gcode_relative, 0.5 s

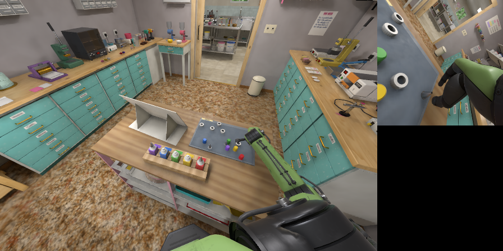R 476 -559 73, -8 -41 -91, 84 -52 16, 17, tips 15 24 125, 15 70 126, 6 43 74, -10 40 66. Base. Head -17 46. Camera 127 -24 709, 66 -21 -72, -30 -95 0

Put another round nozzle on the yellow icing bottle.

G91 G1 X0.5 Y-3.7 Z-0.2 A7.9 B-3.9 C-17.0 S17.3
